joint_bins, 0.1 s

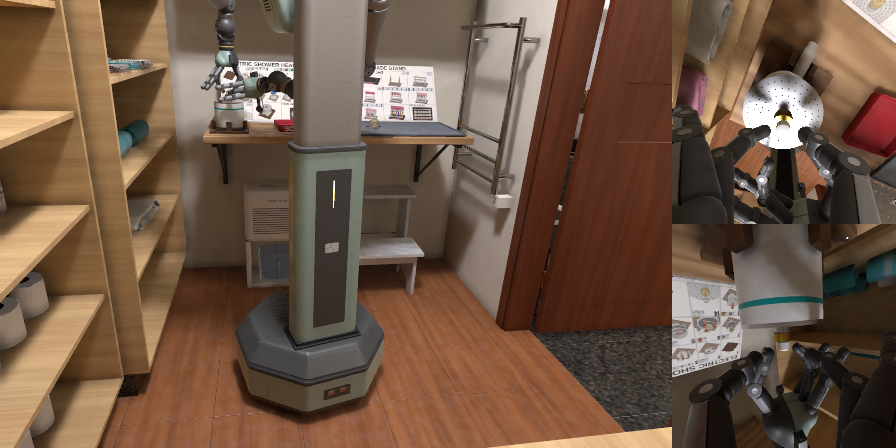R joints 35 15 -101 96 55 -37 -60, 511 140 1019, 84 47 -26, -49 87 0, 48, tips 0 -34 145, 23 103 129, 0 31 146, -23 103 129. L joints 101 25 -125 90 -59 10 -105, 560 165 1030, -1 -1 -100, 17 -98 0, 30, tips 0 25 145, 23 -98 133, 0 -23 147, -23 -98 133. Torso joints 915. Base. Camera -1397 536 1220, 85 -38 -37, -39 -92 4

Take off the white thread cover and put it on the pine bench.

128 128 128 128 128 128 128 97 128 128 128 128 128 128 128 128 128 128 128 128 128 128 128 128 128 128 128 61 128 128 128 128 128 128 128 128 128 128 128 128 128 128 128 128
